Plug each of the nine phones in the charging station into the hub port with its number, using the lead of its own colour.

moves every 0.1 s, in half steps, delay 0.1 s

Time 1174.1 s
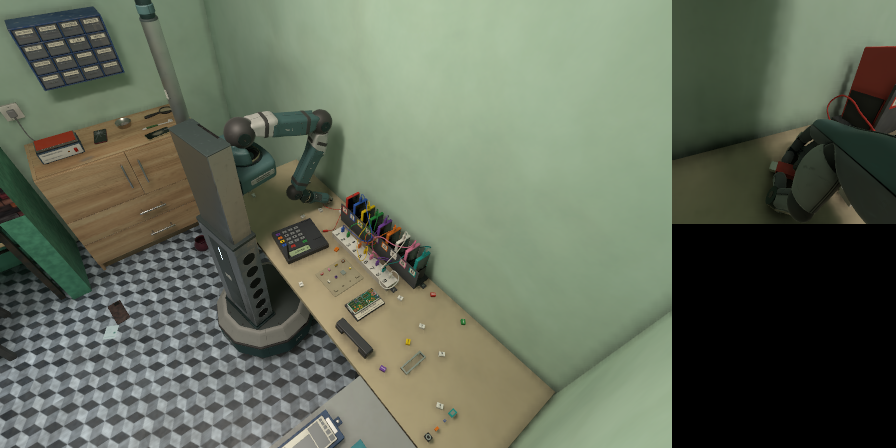C546 R489810592507582557599500488006t518530606i518560608m507543572e487688581

R500500496498500500500m500500499
R499500494
R499500494500502500500
R499500494t499499500
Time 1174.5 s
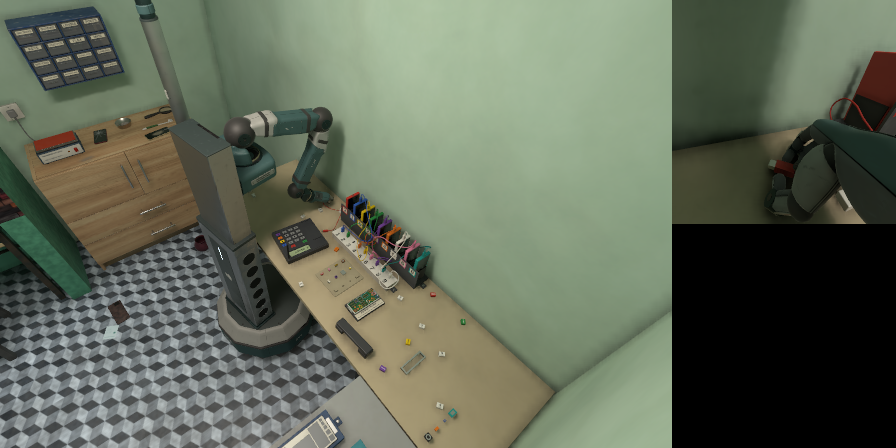C546 R489810592506584554599500490010t518528606i518563608m507544571e488687581

hold
hold
hold
Rt500501500i500499500m499500503
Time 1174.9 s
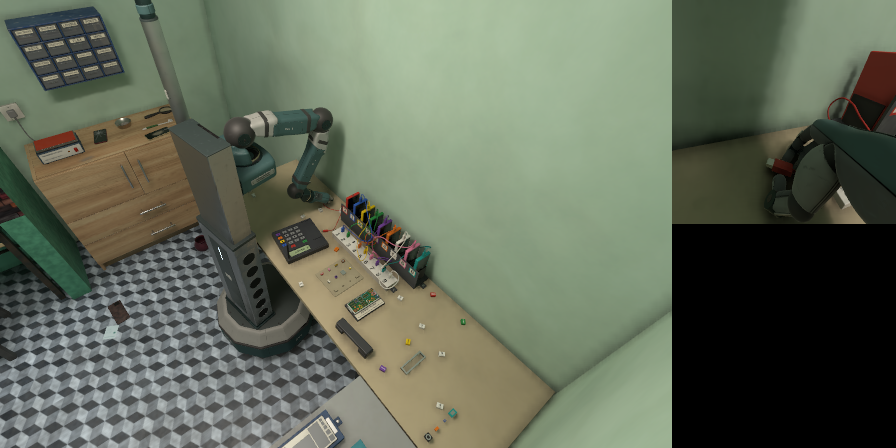C546 R489810591506584554599500489011t517527606i518563608m507544571e488687580

Rt500505499i500495498m499500502
Rt501509497i501492496m500500498
Rt501511496i502491495
R500500500504502500500t500500501i499504501m500500502
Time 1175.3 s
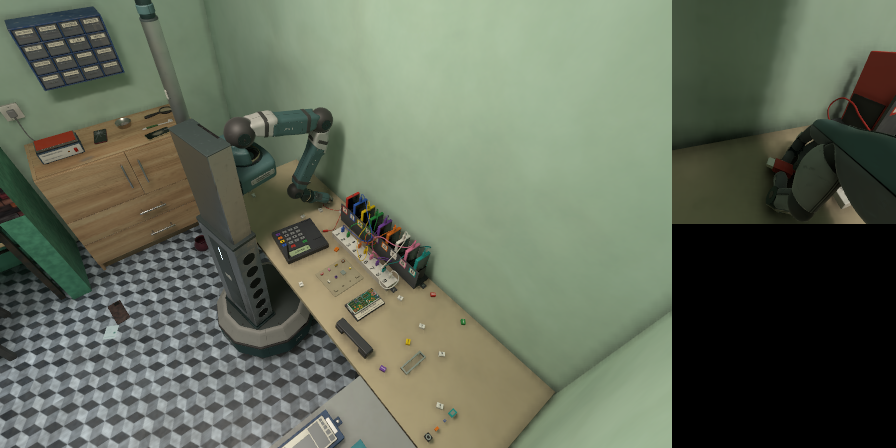C546 R489810591506584554599500489005t518531605i518559606m506543571e488687580

R500502500508506499500i499505502
R500502500512508499500i499505502m500500502
R500502498514510499500t500499501m500500501
R500502500512508499500
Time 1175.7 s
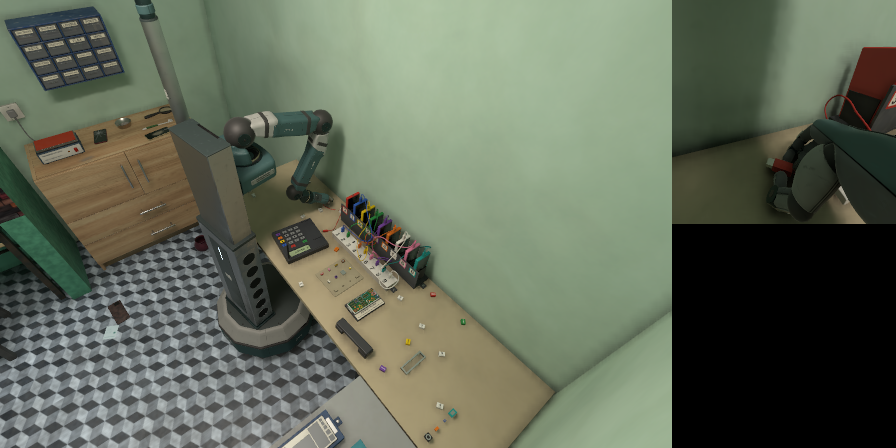C546 R489810591509580559599500485007t518531606i518563607m506543573e488689580

R500502500t500499501i499501501
hold
hold
hold
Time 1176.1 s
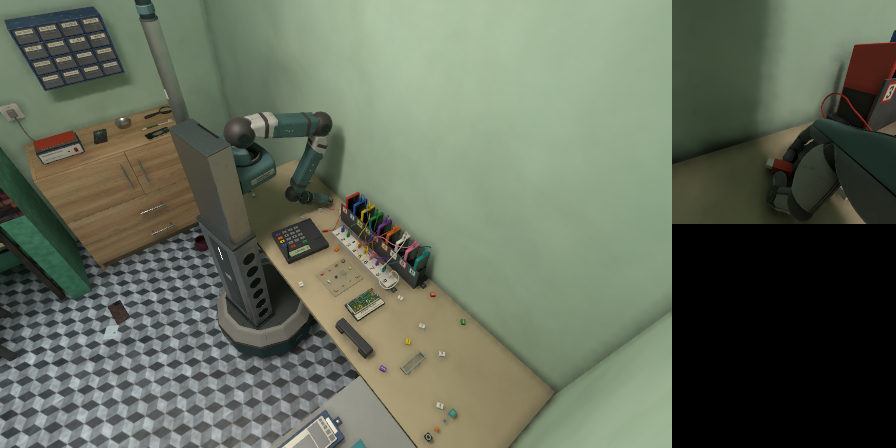C546 R489810591511578562598500482007t518531606i518564608m506543574e487691580

R500502500492496501500t500498501i500502501
R500502500486490501500t500497501
Ri499502501
R500502500496498502500i499502501
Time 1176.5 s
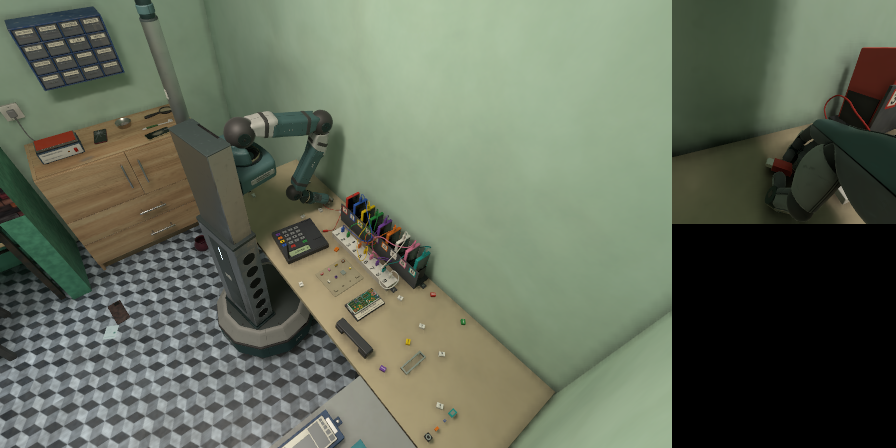C546 R489810591508581557599499486009t518530607i518564608m506543574e488689580

Rt499498500
hold
Rt498499500
hold
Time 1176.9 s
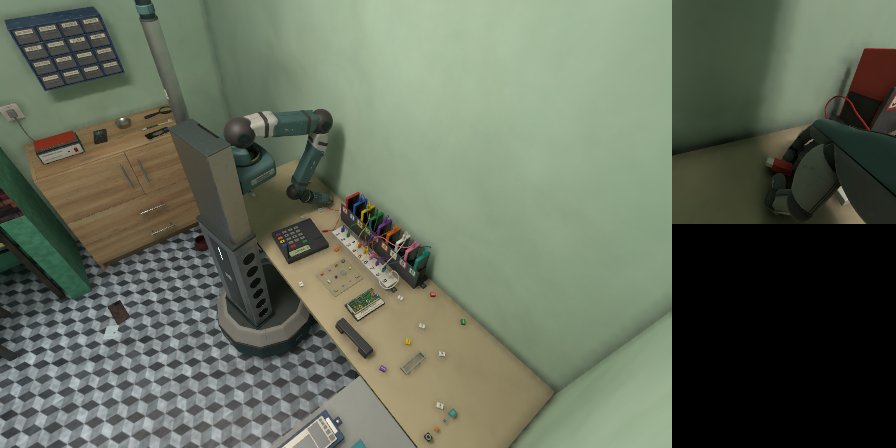C546 R489810591508582557599500486010t518528607i518564608m506543574e488688580

R500502500t499500500
R500492500
R500482498496498500500
R499478494486490499500t500501500i500500499
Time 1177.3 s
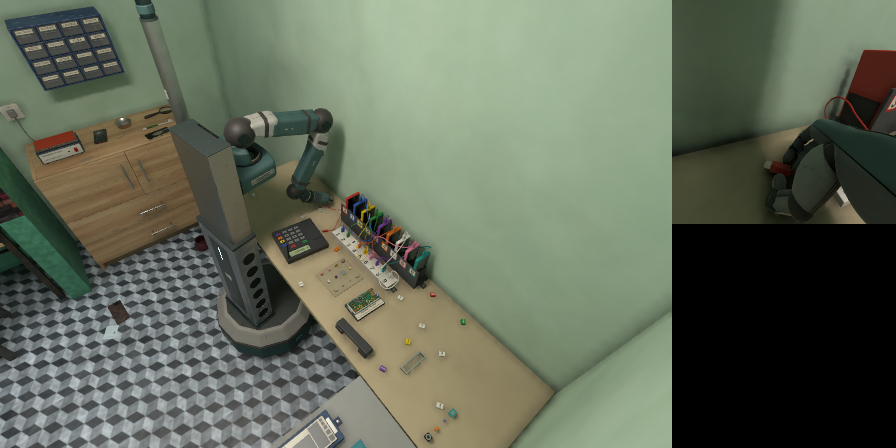C546 R489809591508582557599500486011t517528607i517566609m506543574e488688580

R501478488476484499500i500499499
R502480482470480499500
R502482482470478501500
R503486486476482503500
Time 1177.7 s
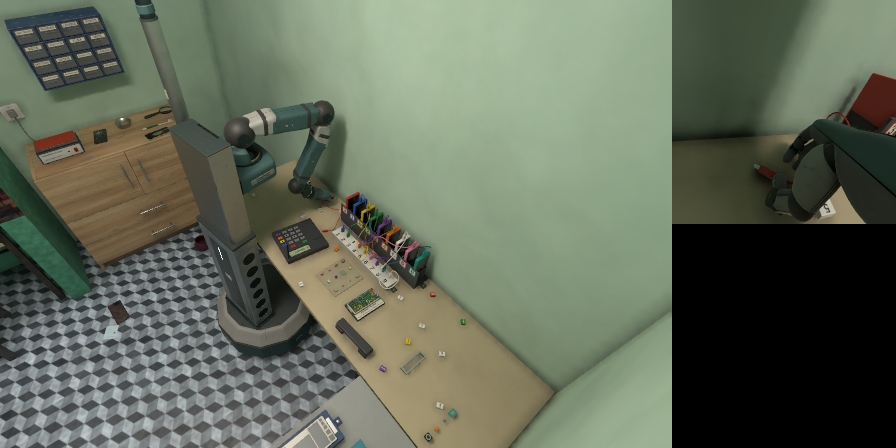C546 R489804587502591541600499499010t517529607i517565608m506543574e489678579

R501490490484488502500
R499494494492492501500
R500496498496496500500
hold
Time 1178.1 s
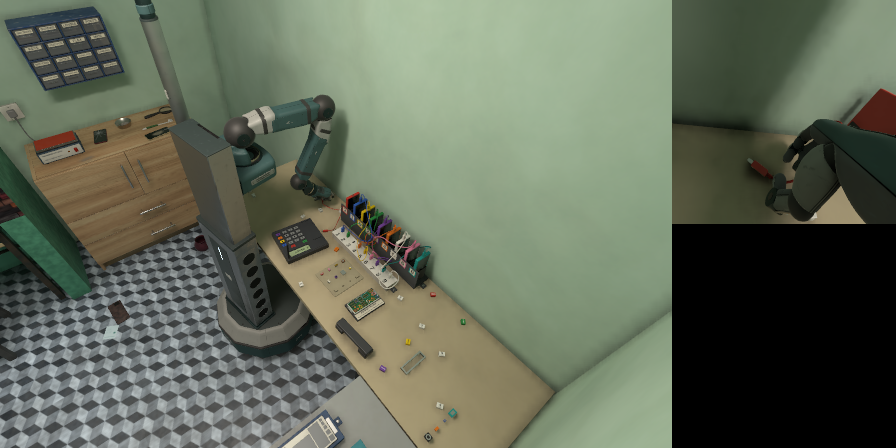C546 R489803585498595531600500508010t517529607i517565608m506543574e490672577

hold
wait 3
R502508516496492498500
R503516532494484499500
R504518536492482499500
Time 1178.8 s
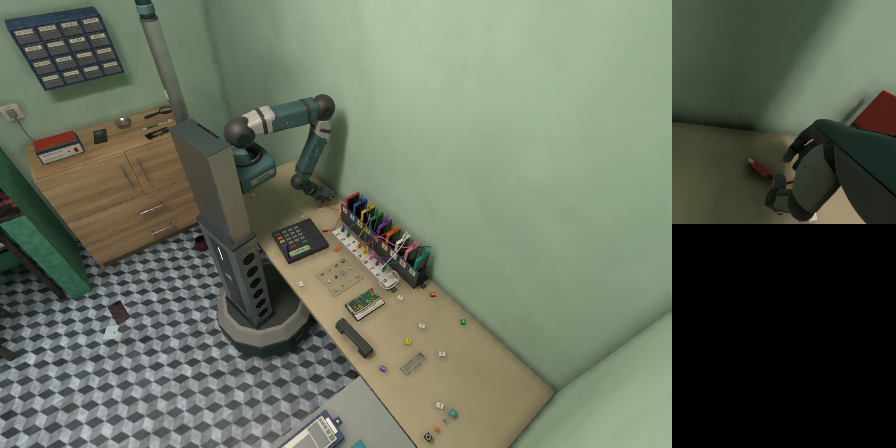C546 R489803586497595530599500510010t517529607i517565608m506543574e490671578

R503514530494486499500
R502506516
R500502504500498500500
hold
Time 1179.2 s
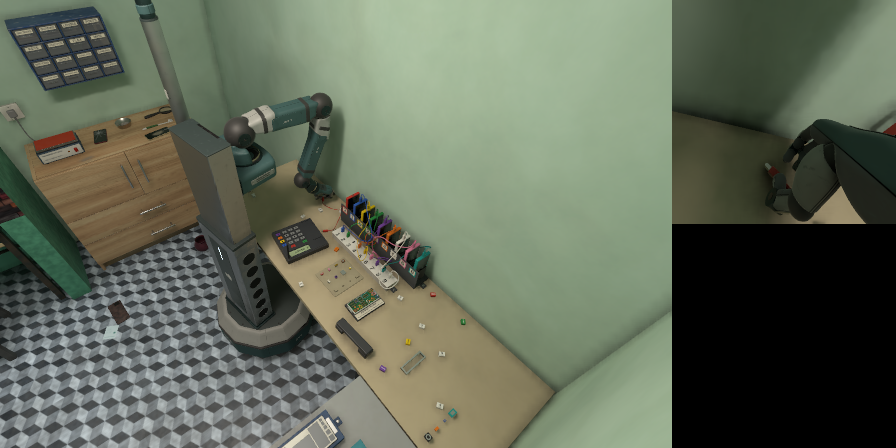C546 R490806592495597526598500520010t517529607i517565608m506543574e487672582

hold
Rm499494503
hold
Rm500495503
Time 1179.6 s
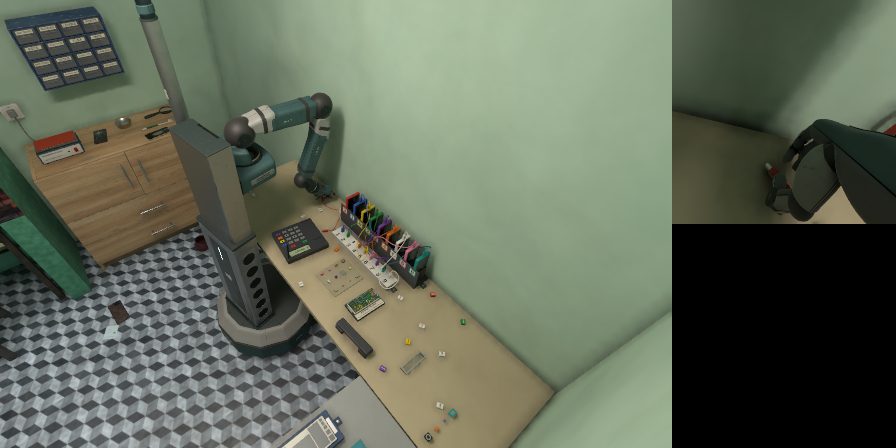C546 R490806592495597526598500520008t517530606i517565608m506540576e487672582

Rm500496505
Rm500497506
R500500500m500497506
Rm500498506
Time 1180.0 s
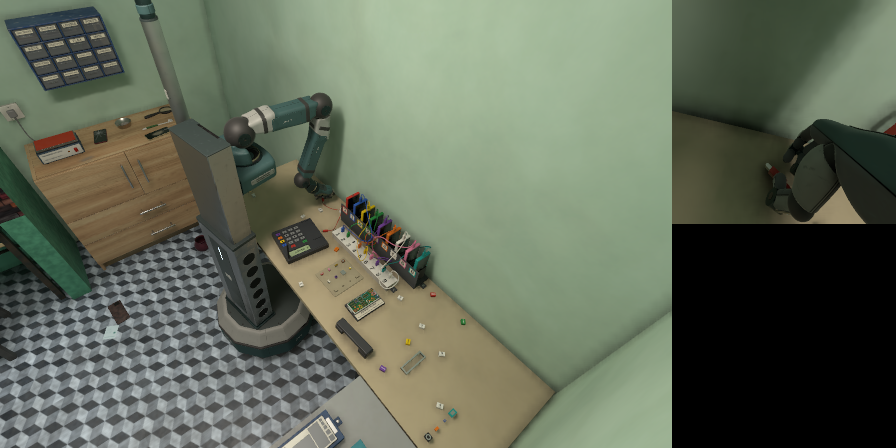C546 R490806592495597526598500520005t517530606i517565608m506535581e487672582

Rm500499504
hold
hold
R498510500
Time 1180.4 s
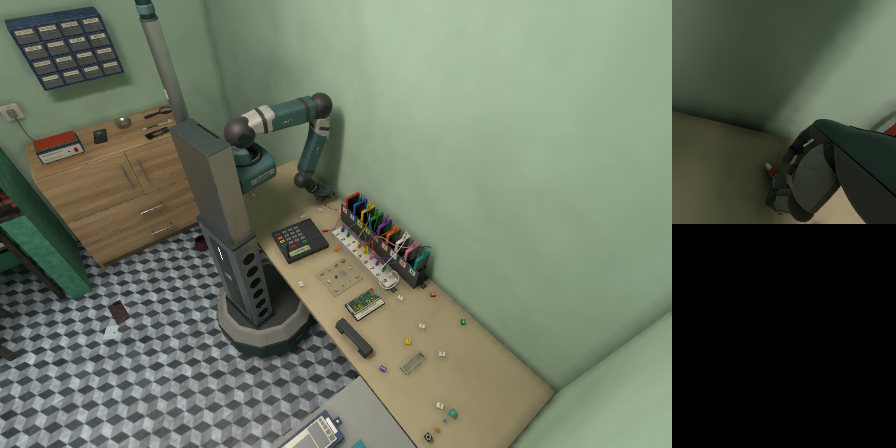C546 R490806592495597526598500520004t517530607i517565608m506533587e487672582

R494518501
R490518501500498500500t500499501
R488518501
R490520503500498500500
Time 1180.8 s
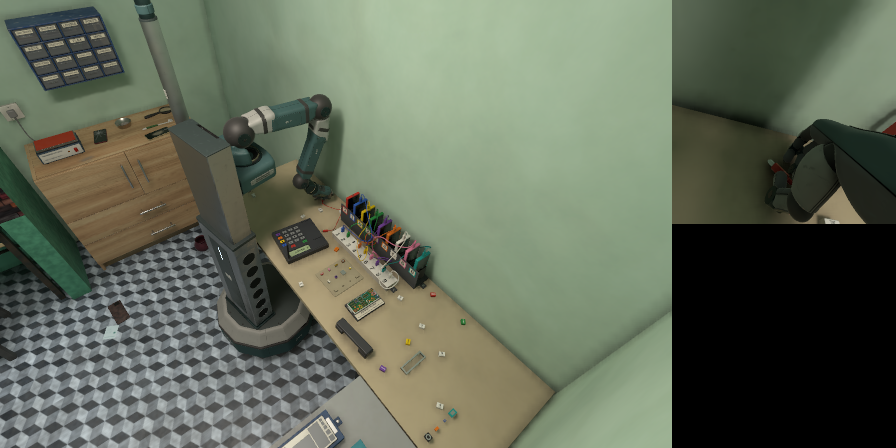C546 R488808592495597526598500521004t518530605i517565608m506533587e487674583

R490514501500498500500
R492508501
Rm500501505
R498506500m500502508
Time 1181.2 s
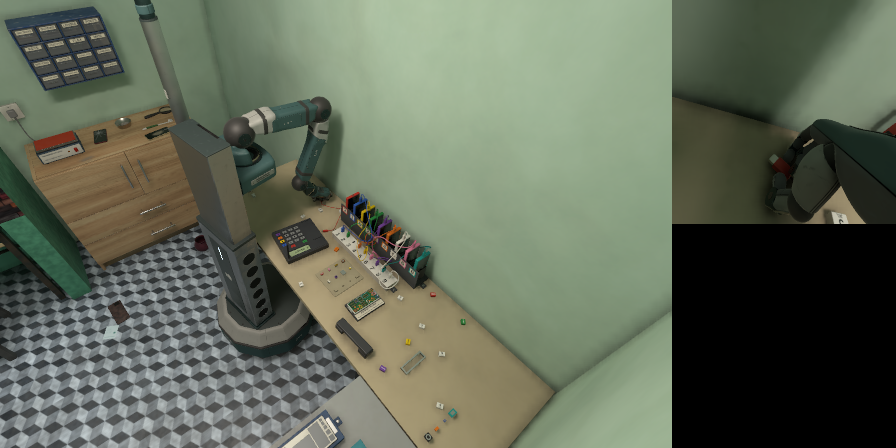C546 R486810592494596526597500522004t518529606i517565608m506532584e487677584

Rm500503507
hold
Rm499503502
Rm499502499
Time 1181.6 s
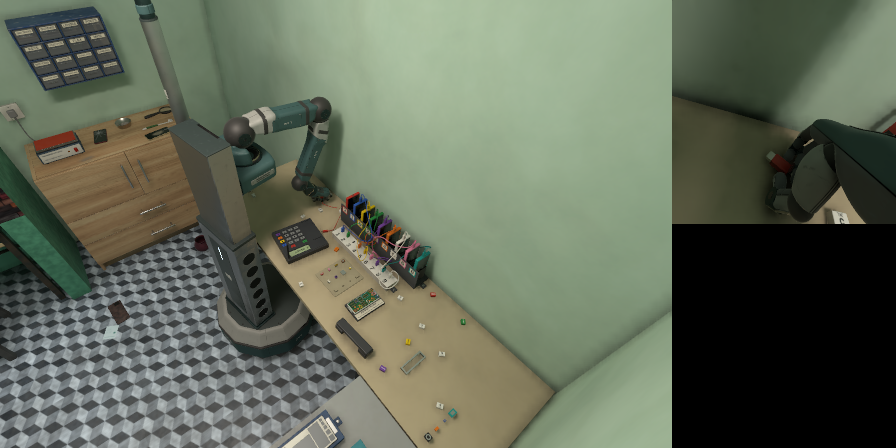C546 R486810592494596526597500522004t518530606i518565608m506533590e486677584

Rm499502496
Rm500500495
hold
Rm501498501
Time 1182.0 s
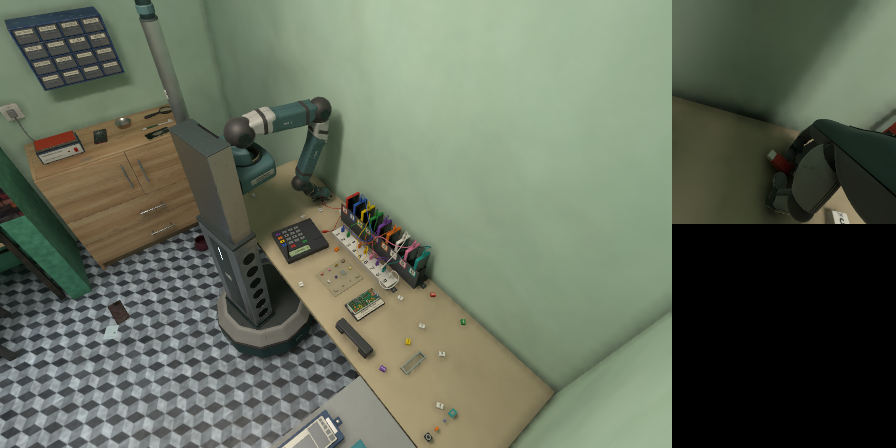C546 R486810592494596526597500522005t518530606i518565608m505534584e486677584

hold
hold
hold
hold
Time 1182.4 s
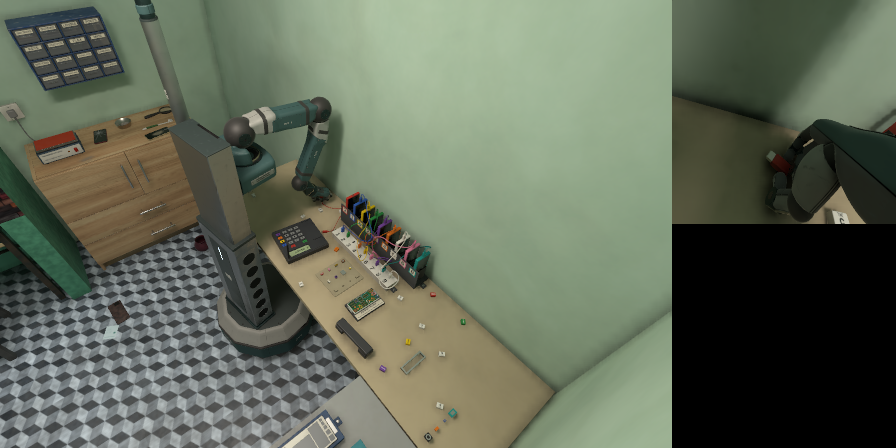C546 R486810592494596526597500522004t518530606i518565607m506533586e486677584

Rm500507491
Rt500504499i500496498m500510487
Rt500508498i501492497m500508488
Rt501511496i502490495m501502493
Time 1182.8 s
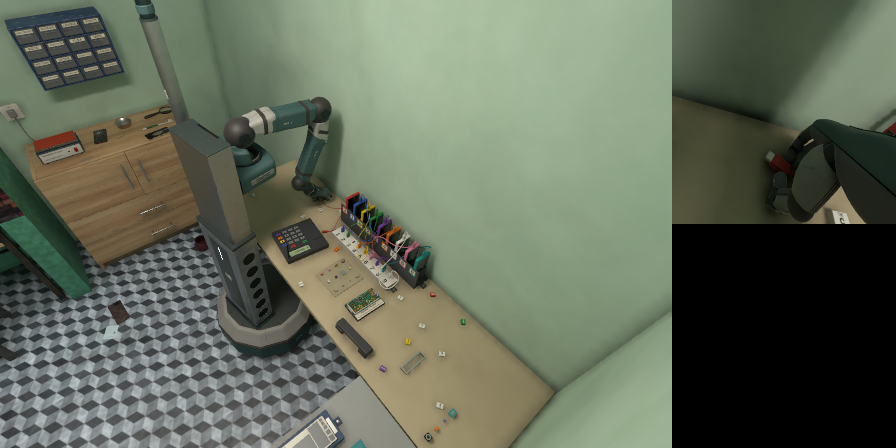C546 R486811592494596526597500522004t518532605i518562606m506542574e486677584

Rt501507498i501494498
Rt500504499i500496499m500500497
Rt500502500i500497500m500500497
R500502502508508501500t500501500i500498500m500500497
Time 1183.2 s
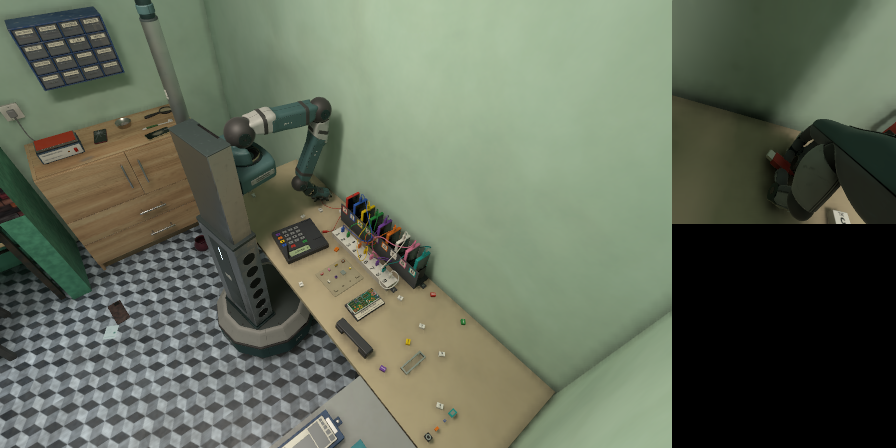C546 R486811592494596526597500522002t518534605i518561606m506541570e486677584

R498502504516518502500t500500501i500499500m500500497
R498502504521522504500t500499500i500501500m500501498
R498504504523524504500m500502499
R498504504524522501500t500499500m500502500
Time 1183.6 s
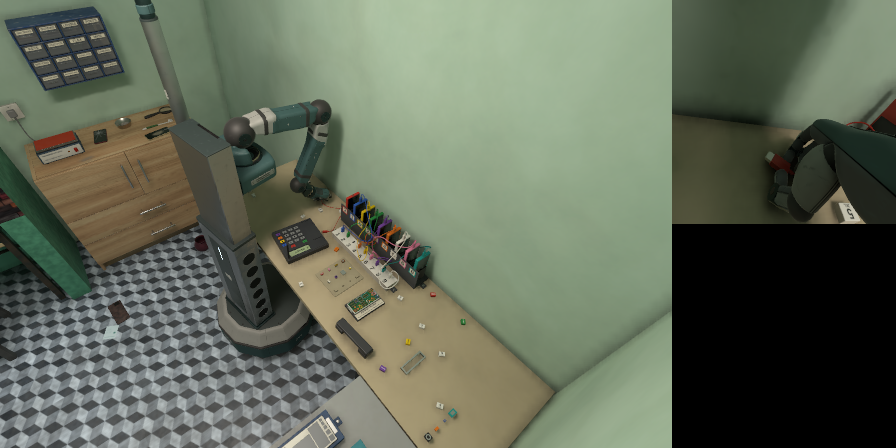C546 R486810593497593538600500510003t518533605i518562607m507542567e486680584

R498504504526522501500t500499501i500500501m500502502
R499504506526520501500m500501503
R501504506526518499500
R501504506524516497500m500500502
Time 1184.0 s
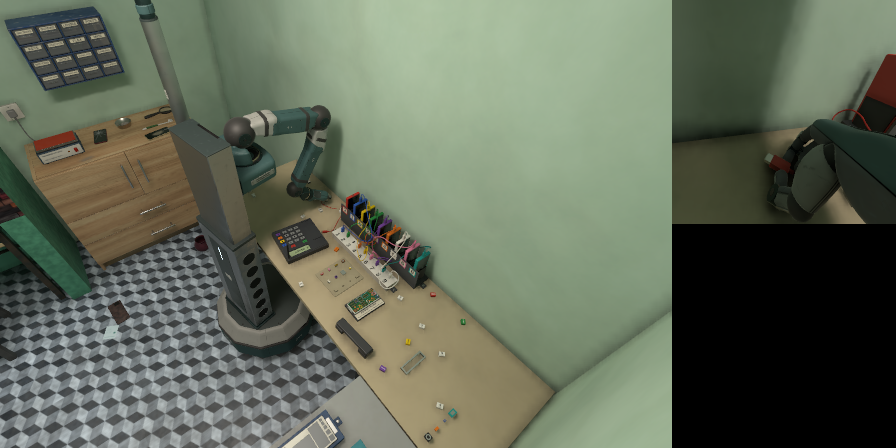C546 R486810595503584554600500494005t518533605i518562607m507544569e486686584

R499504506520512498500
R500504504512506499500m500500502
R500504502
R500504502
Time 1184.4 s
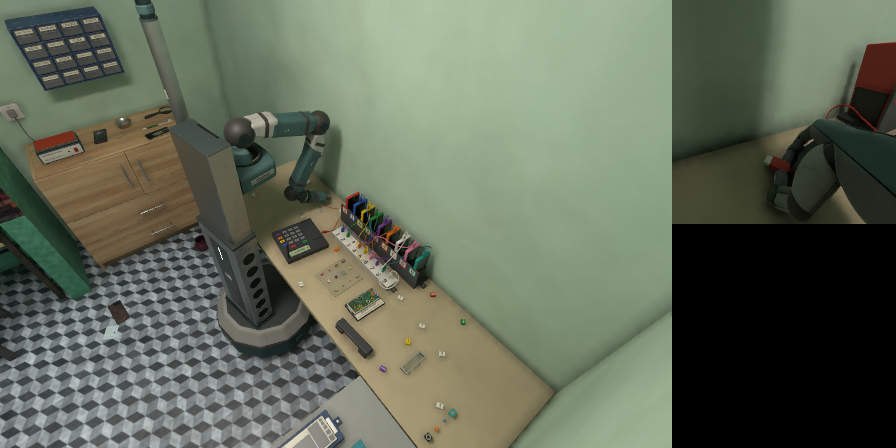C546 R486810596509577564599499487005t518533605i518562607m507544571e485692584

hold
R500504502502502502500m500500501
R500504502508504501500
R500504502512506499500
R500504502514506499500
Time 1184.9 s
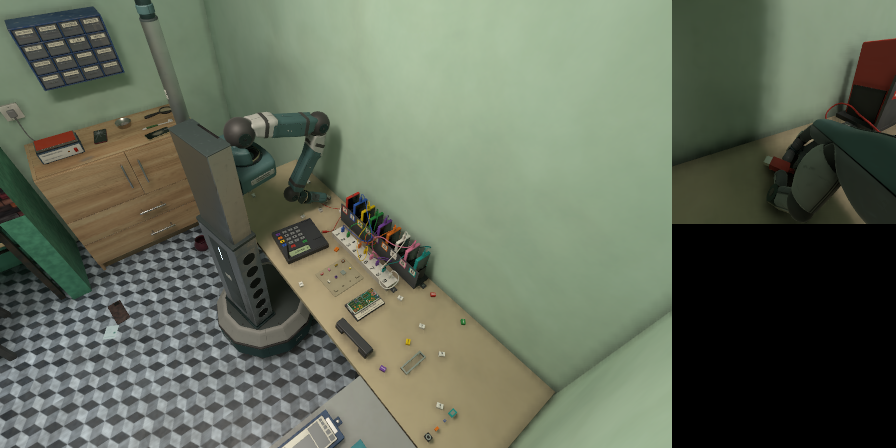C546 R486810596510574566599500485005t518533605i518562607m507544572e485693584

R500504502512506499500
hold
hold
Rt500502500i500499500
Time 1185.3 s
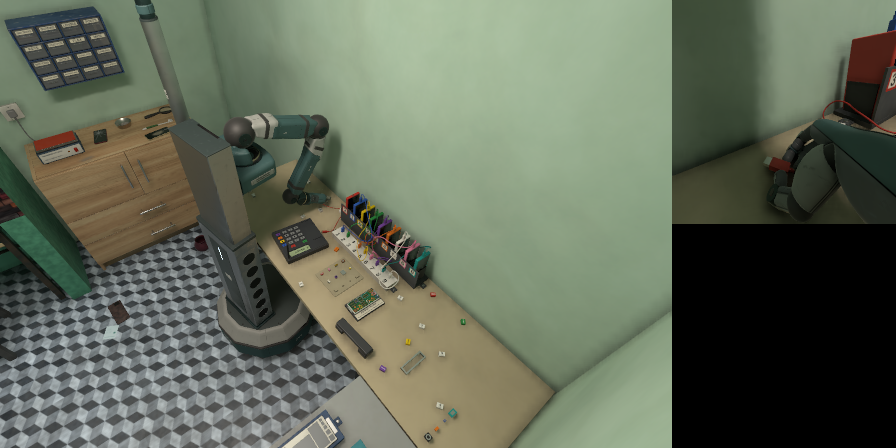C546 R486810596513570570598500482005t518533605i518562607m506544572e484697584

Rt500509497i501492497m500500499
R500502500t502518492i503484492m500500497
Rt502523486i504479487
Rt503523486m500500497
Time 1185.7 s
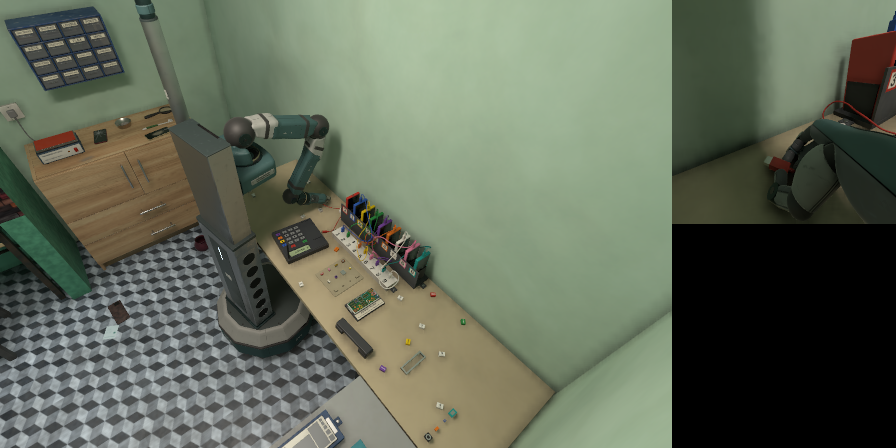C546 R486810596514570570598500481003t518534606i518561607m506544570e484697584

Ri505479486m500500497
Rt502523485m500500497
R500494502m500500497
R498488500
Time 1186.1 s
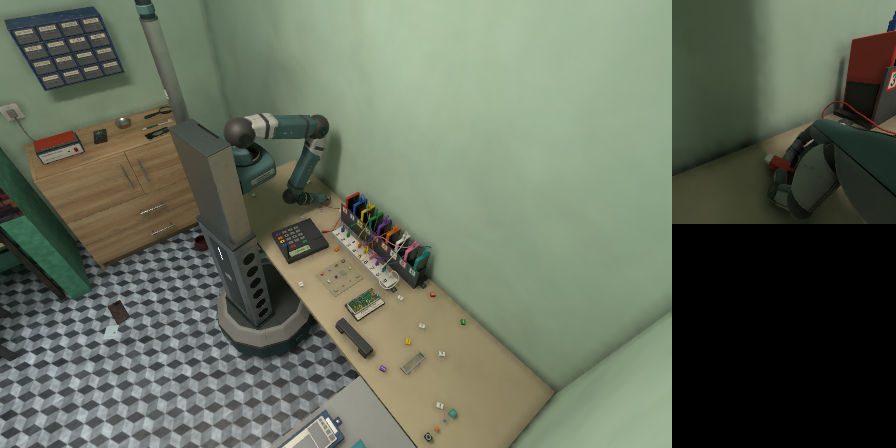C546 R486809596513570570598500481002t519535606i518561607m507544566e484696584

R500482500502500500500t502521486i504480487m500500497
R500482500t501517489i503483490
R500488502t501513492i503486493m500500497
Rt500510495i501489495m500501498
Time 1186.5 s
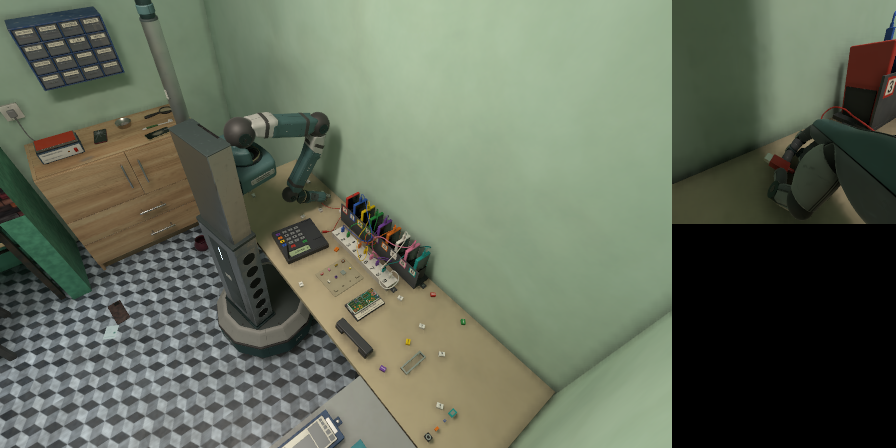C546 R486806596514569571598500481002t519535606i520561607m507544563e484694584

R500500500
Ri499489494
hold
hold
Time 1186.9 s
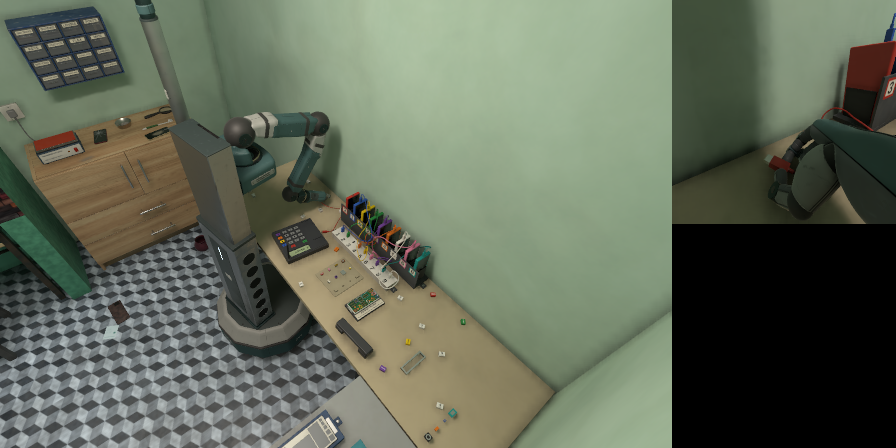C546 R486806596514569571598500481003t518535606i518561608m507545562e484693584

hold
R500494498496500500500
R502486496494498501500
R501480494492496501500
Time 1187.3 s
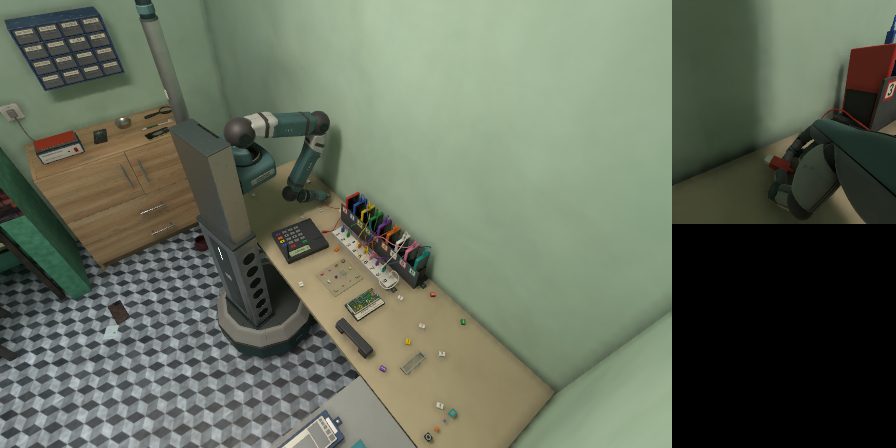C546 R486805596513570570598500482003t518535606i518561608m507545562e485693584

R501474494488496501500
R501464490482494504500
R501452486475490507500
R502440482471486507500
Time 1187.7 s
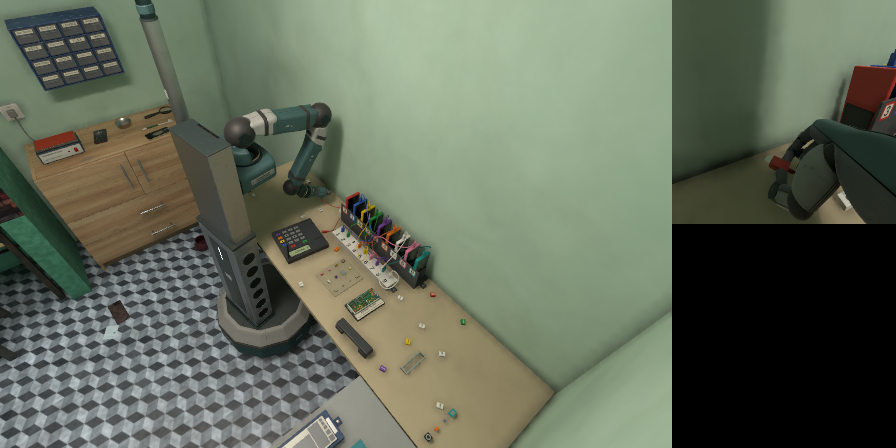C546 R486799594509578562599500486003t518535606i518561608m507545562e486683583

R504430477467484510500t501511493i502488493m500500501
R503424474463480514500t502514492i503486492
R505418469460478518500t502516490i504484490
R505412467462478520500t502518489i504482489
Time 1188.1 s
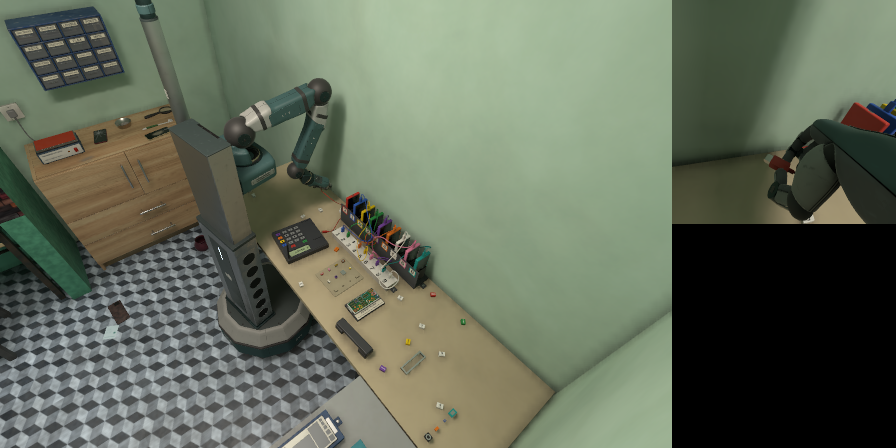C546 R486784587495592540600507498003t519535606i518561607m506545563e486656579

R504406463466480522500t502521487i504480487
R506406461470480521500t502523485i505479485
R508404459472482523500
R509404455480490522500
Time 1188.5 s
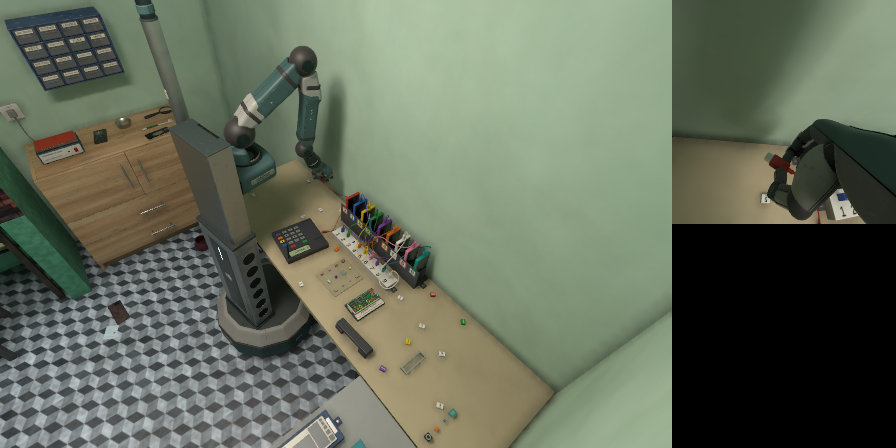C546 R486764578476596515597523510002t519535606i518560607m506545563e474623566

R511404453486500518500t502522485
R511404451490504515500
R511406453491506513500
R511408455495508511500
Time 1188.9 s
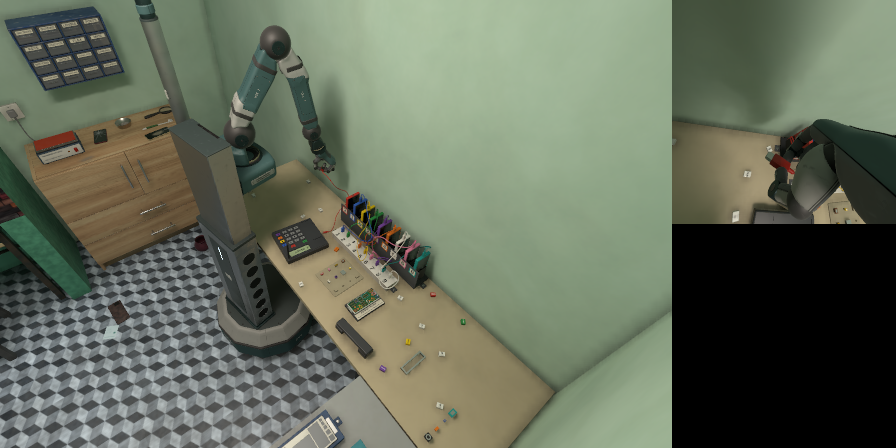C546 R487743568464593505593536507001t519536605i518561607m506545563e454603552

R512410457497510506500t502520488
R510412461498510504500
R508416465498510502500
R507422473500506498500
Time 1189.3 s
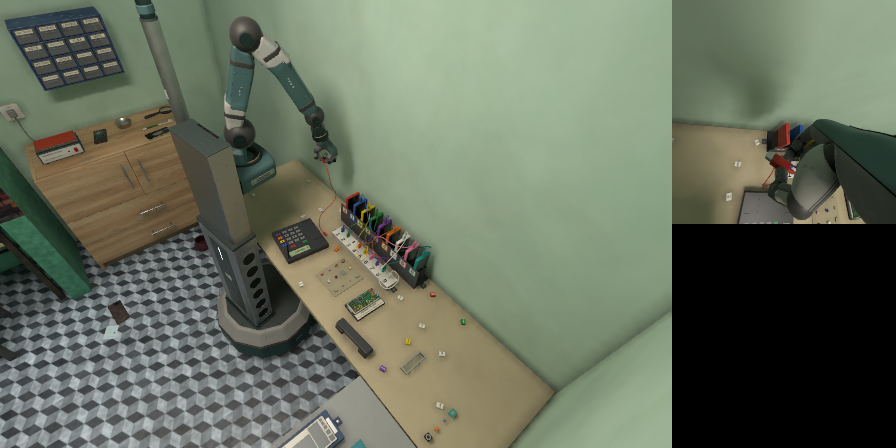C546 R488723559460592506592540500001t519536605i518561607m506545563e433594543

R506426483500502496500
R503430492
R500434498500500498500
R499440506500498498500
